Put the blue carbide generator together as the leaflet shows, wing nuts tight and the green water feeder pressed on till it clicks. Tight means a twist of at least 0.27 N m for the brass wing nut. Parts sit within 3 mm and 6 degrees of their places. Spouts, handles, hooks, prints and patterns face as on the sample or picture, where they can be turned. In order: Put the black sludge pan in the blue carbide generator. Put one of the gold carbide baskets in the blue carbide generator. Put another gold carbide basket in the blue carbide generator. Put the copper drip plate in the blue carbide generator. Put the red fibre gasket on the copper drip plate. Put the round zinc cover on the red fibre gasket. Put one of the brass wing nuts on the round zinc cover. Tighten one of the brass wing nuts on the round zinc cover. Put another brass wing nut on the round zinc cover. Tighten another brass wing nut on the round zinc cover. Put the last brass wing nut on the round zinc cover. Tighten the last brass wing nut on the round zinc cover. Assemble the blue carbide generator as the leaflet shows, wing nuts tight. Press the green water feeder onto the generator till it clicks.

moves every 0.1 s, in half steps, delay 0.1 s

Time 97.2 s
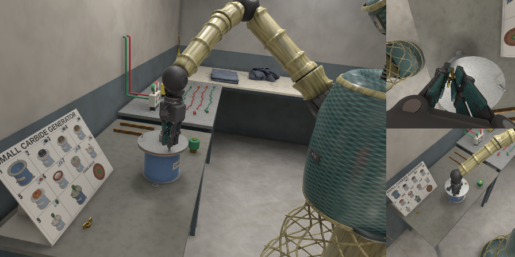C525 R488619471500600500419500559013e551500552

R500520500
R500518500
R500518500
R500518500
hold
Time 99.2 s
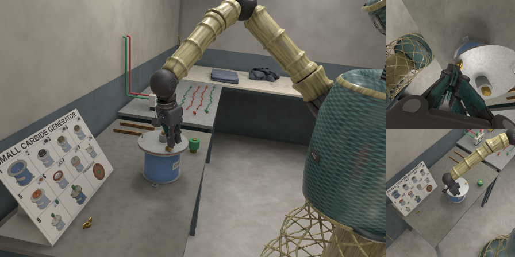C525 R493618469524594522433500574000e544498532

R513510493520492479500
R498514495519492478500
R473510490512490486500
R452504492505488496500e476526473
R448498513502486501500e484520496
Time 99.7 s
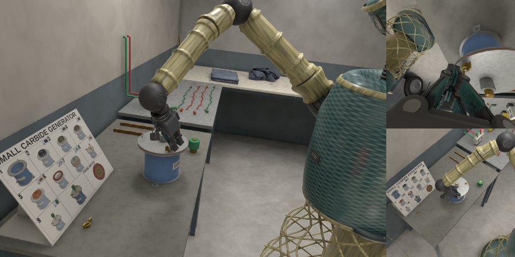C525 R491620467536585539426500568000e536505519

R455500537499486502500
R474500552499486502500
R499504556500486500500
R527504542502486501500
R549506524502486501500e522480527
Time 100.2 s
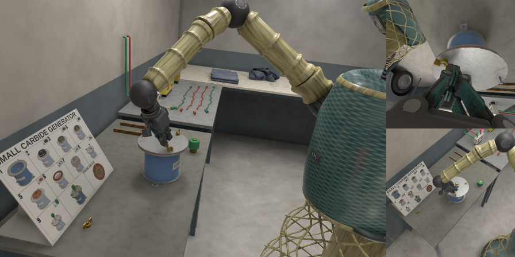C525 R484619477531585542418501557000e538504525

R557506494500486500500e517482511
R550500466500486500500e511482488
R528498447500488500500e499492468
R500500445500488500500e489502458
R469502461500486500500e483514464
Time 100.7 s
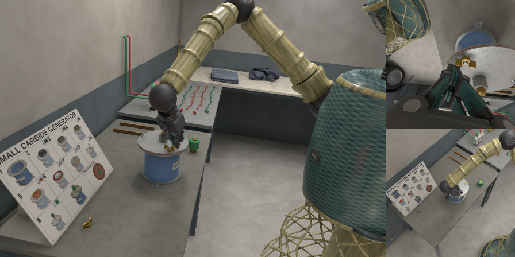C525 R495620471524585546412500547000e539501521

R447502481500486500500e480522473
R442500510500488500500e485520494
R448500533500488500500e492512514
R474502549500486500500e502502530
R499504552500486500500e513492539
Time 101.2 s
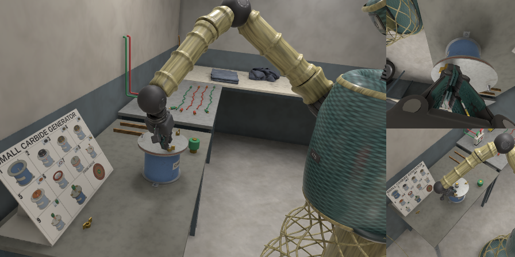C525 R483620472519585549406500535000e537504521

R529504543500486500500e521482536
R550504525500486500500e525478529
R557502494500486500500e520476509
R553500469500486500500e511482488
R526498451502488501500e500492470
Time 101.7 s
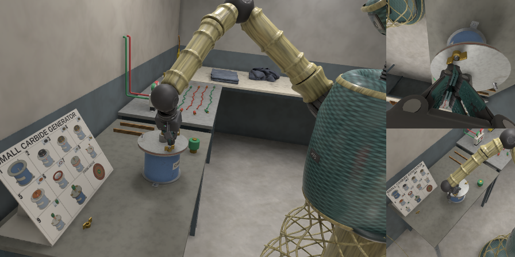C525 R492620477512585551402500522000e542499526

R499500447500488500500
R468502458498486499500
R446500478500486500500
R441500505500488500500e484518496
R446500528500488500500e490516519
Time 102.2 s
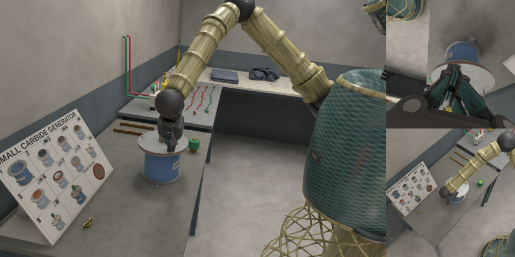C525 R487620468505585552400500510000e538502519

R471502546500486500500e503504533
R499504552500486500500e516492543
R531506544500486500500e523484542
R553506528500486500500e525478534
R559502500502486501500e520478513
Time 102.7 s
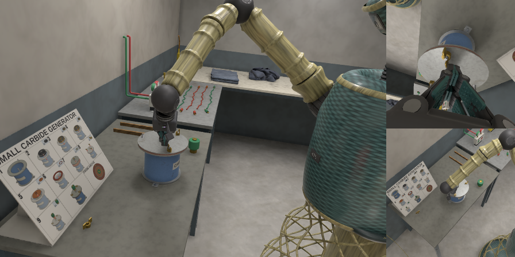C525 R487621479498586552400500495000e542499529

R553498474502486501500
R526500452500488500500
R497502446500488500500
R466502457501486498500e482514470
R444500472499486497500e479522484
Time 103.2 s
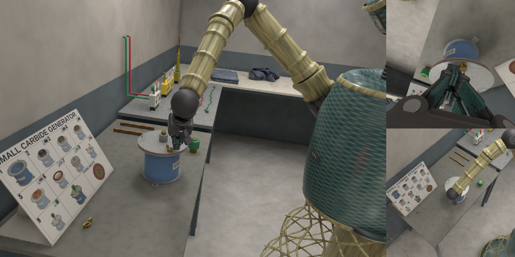C525 R492621469491585552401500484000e542498522

R441500500498488499500e487518502
R448502524499486502500e494512520
R474504545499486502500e507502538
R495502552497486501500e517496552
R505494537486488497500e523500576
